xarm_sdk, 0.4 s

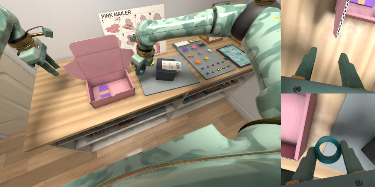R 520 -162 120, 13 7 -99, 51 -86 1, 42. L 600 220 180, 0 -14 -99, -100 -4 1, 40. Base. Camera 139 -24 523, 51 -18 -84, -34 -94 0
right.set_servo_cartesian([519.7, -162.0, 120.3, 179.7, -8.8, 30.6])
right.set_gripper_position(328)
left.set_servo_cartesian([600.2, 220.0, 180.2, 179.6, -7.8, -87.8])
left.set_gripper_position(308)
base.move(0.0, 0.0, 0.0)

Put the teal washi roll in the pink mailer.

right.set_servo_cartesian([507.3, -53.5, 113.1, 179.6, -9.2, 9.2])
right.set_gripper_position(285)
left.set_servo_cartesian([600.2, 219.8, 180.4, 179.7, -7.9, -87.8])
